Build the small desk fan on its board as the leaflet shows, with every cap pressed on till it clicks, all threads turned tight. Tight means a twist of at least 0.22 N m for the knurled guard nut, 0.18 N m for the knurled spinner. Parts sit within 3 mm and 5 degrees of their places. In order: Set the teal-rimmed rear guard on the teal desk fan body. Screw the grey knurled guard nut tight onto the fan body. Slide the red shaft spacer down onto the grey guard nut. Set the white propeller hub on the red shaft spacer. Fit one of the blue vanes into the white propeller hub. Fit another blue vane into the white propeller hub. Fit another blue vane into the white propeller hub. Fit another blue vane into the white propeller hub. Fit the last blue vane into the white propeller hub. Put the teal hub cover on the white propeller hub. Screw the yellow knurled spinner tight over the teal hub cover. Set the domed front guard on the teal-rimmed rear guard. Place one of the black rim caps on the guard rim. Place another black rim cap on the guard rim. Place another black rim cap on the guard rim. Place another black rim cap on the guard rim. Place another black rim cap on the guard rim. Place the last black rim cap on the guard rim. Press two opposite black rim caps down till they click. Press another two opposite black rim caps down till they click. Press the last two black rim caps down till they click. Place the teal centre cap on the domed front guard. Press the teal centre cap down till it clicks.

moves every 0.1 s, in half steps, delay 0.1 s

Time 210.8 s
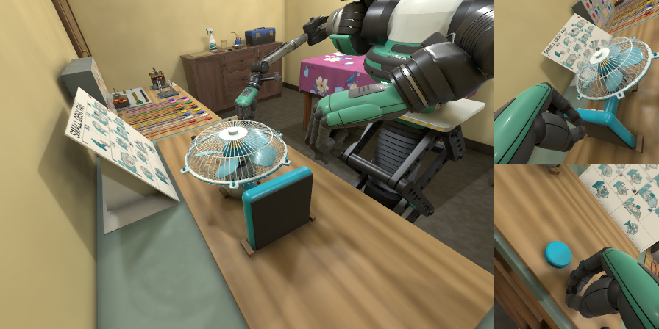C535 R492597471498600497435497424008t515533625i524557626m506558626r490540566l479539560e572526539 L525549328477597509591525466000t515460624i517448625m506456568r490459560l479460555e639518297

Rt501511497i499498498m500496498r500500498l500501498
Rr500500497l501500497
Ri499496499r500500497l501501497
R501496498500498500500i499495499m499495498r500500497l501501497
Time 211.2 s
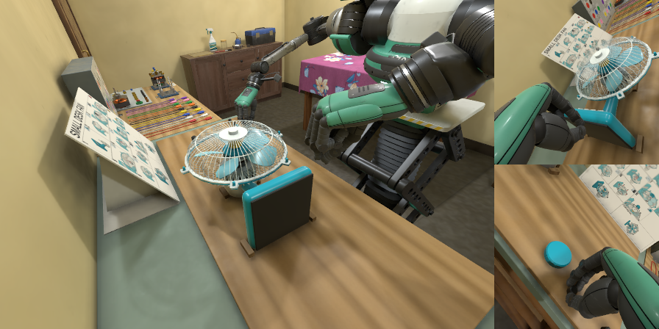C535 R492597471498600497435496424007t515535624i524557625m507558626r490540564l479539558e572526539 L524549328477597509591525466000t515460624i517448625m506456568r490459560l479460555e639518297

R503480488500490500500r500500497 Li500503499
R509462471500478500500i499495498r500500497l500500498
R516450437500462500500r500500497l500500498e468502492
R524446405500448500500
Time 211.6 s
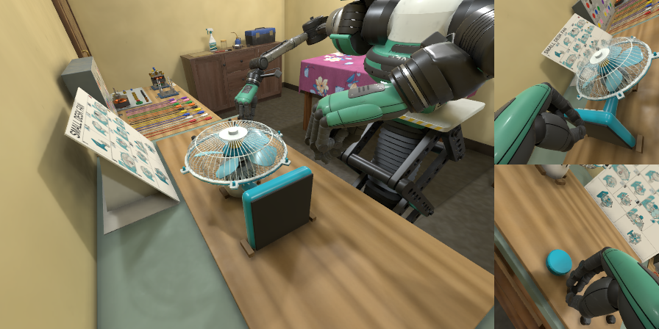C535 R493592467498600497443496418007t515535625i524556626m506557625r490540560l479540554e572525538 L525549328477597509591525466000t515460624i517448625m506456568r490459560l479460555e639518297

R529444386500440500500r500501498l500501498
R532448380500438500500
R531450378498440499500t501510497m500495498r500501498l500501498
R532452380499440497500t501511496i498495498m500494498
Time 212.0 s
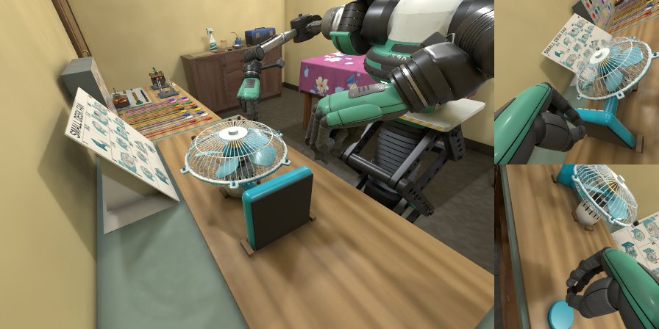C535 R498582447498600497477497403007t515535625i524556625m506557625r490541558l479541552e557522534 L525549328477597509591525466000t515460624i517448625m506456568r490459560l479460555e639518297

R533450378499440497500t501512496i498494498r499501499
R531450378498440499500m500494497
R533452378498440499500r499501499e403446400
R533454378500440500500r500501499e415446385
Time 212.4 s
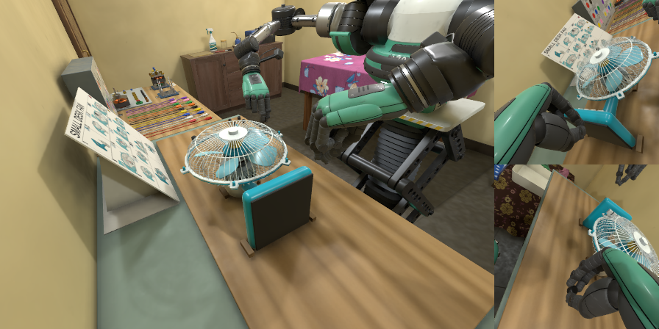C535 R506571419501600497525497403006t515536624i524557626m506557626r490542557l478542551e535512520 L524549328477597509591525466000t515460624i517448625m506456568r490459560l479460555e639518297

R533454378500438500500e423454371
R534460381498438499500e438472365
R530474399498444499500
R521490426498454499500
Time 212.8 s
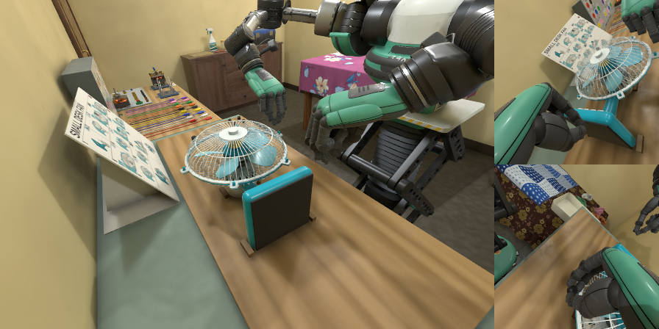C535 R512563395502600498564497423006t515536624i524557626m506557625r490543556l478542551e519503494 L524550328477597509591525466000t515460624i517448625m506456568r490459560l479460555e639518297

R512496459498474499500
hold
hold
hold
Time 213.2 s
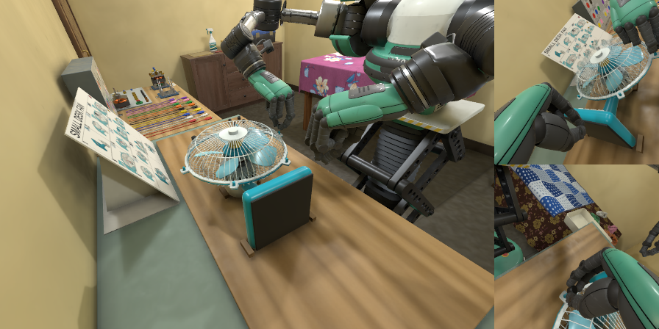C535 R515562387503600498575496434006t515536624i524557626m506557625r490543556l478542551e515503480 L524549328477597509591525466000t515460624i517448625m506456568r490459560l479460555e639519297

hold
hold
R498500499
R497500501
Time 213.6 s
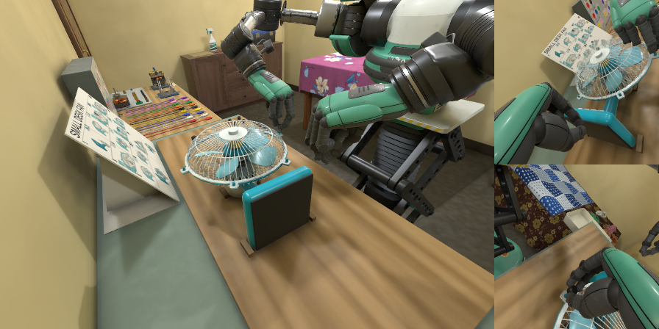C535 R514562387503600498575496434006t515536624i524557626m506557625r490543556l478542551e515503481 L524549328477597509591525466000t515460624i517448625m506456568r490459560l479460555e639519297

hold
hold
Rt500511497
hold
R500502500
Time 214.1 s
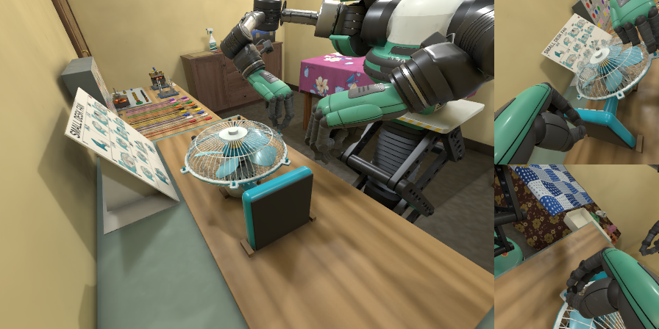C535 R514562387503600498575496434006t515536624i524557626m506557625r490543556l478542551e515503481 L524549328477597509591525466000t515460624i517448625m506456568r490459560l479460555e639519297

R499506502499500502500
R499510502
R499512502
R500512500
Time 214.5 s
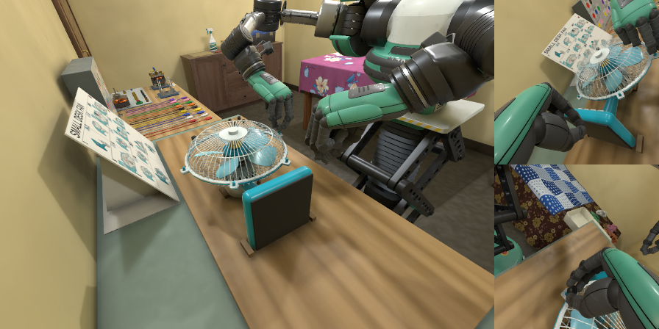C535 R514563388502600497575496434006t514535625i524556625m506557625r490543556l478542551e515504481 L524549328477597509591525466000t515460624i517448625m506456568r490459560l479460555e639519297

R500512500
R500512500
R500508500
hold
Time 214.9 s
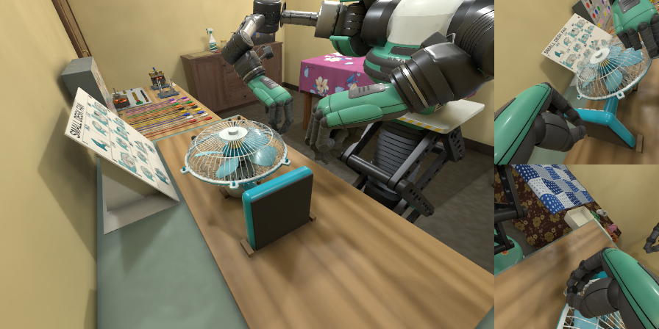C535 R514565388502600497575496434006t514535625i524556625m506557625r490543556l478542551e514505481 L525549328477597509591525466000t515460624i517448625m506456568r490459560l479460555e639519297

hold
Lt501497499i501504499
hold
R501500503
hold
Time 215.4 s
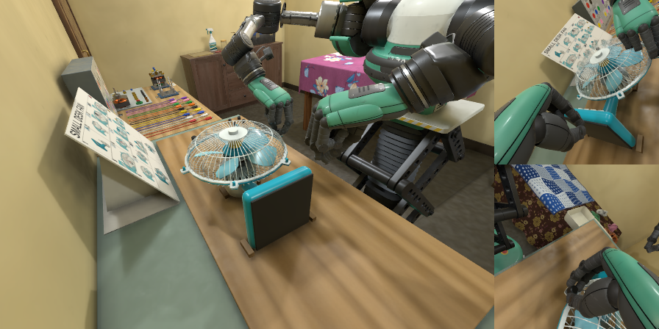C535 R514566388502600497575496434006t514536625i524556625m506557625r490543556l478542551e514505481 L525549328477597509591525466000t515460624i517448625m506456568r490459560l479460555e639519297

Li500503499
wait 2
Rt501507498i499496499m500496499
R502498501t500502500i500499500m500499500
Rt500499500i500501500m500501500
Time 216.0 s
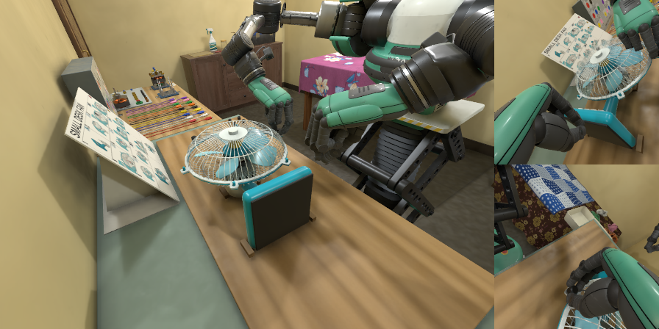C535 R514566388502600497575496434006t514536625i524556625m506558625r490543556l478542551e514505481 L524549328477597509591525466000t515460624i517448625m506456568r490459560l479460555e639519297

Rt500499500i500501500
Rt500498499i500502499m500502499
Rt500498500i500503500m500502500
Rt501495500i500506500m500505500r500499502l500499501
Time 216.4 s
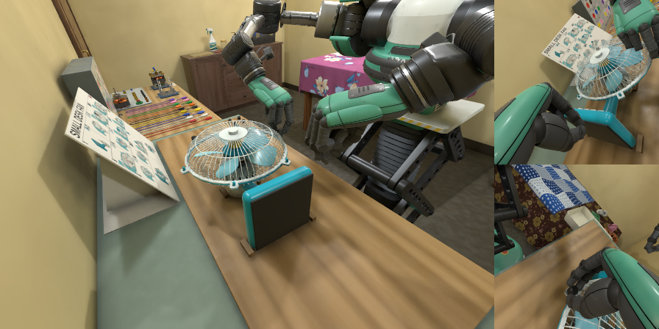C535 R514566388502600497575496434010t514533625i524558626m506560626r490543556l478542551e514505481 L524549328477597509591525466000t515460624i517448625m506456568r490459560l479460555e639519297

R499490502t501497500m500504500r500498503l501498502 L506498492501500503500
R498466504502504501500t501496500i500505500m500504500r500498506l501498505e505480504 L517494473504502511500
R492452521502512501500t501498500r500500504l500500504e511472527 L529494456507504519500
R482460562500528500500i500501500m500501500r500500503l500500503e523482577 L535502448509506524500
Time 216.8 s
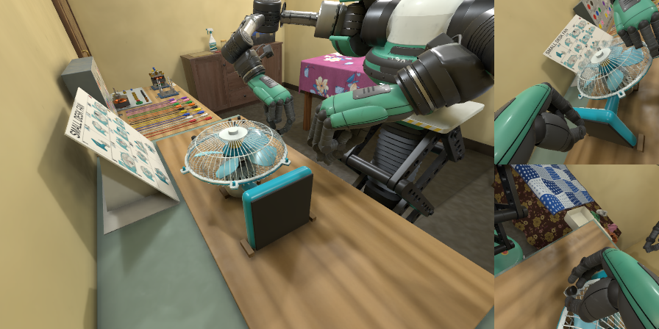C535 R514564388502600498574497433020t514529624i524564626m506565626r490540559l479540553e515504481 L526549326474596510590528466000t515460624i517448625m506456568r490459560l479460555e642519297

R472486602500540500500r500500502l500500502e540502618 L531512457510504522500
R465508623500542500500r500500502 L516506476505502513500
R463526626500538500500r500500502l500500502 L503502495
R462534624501536498500r500500502
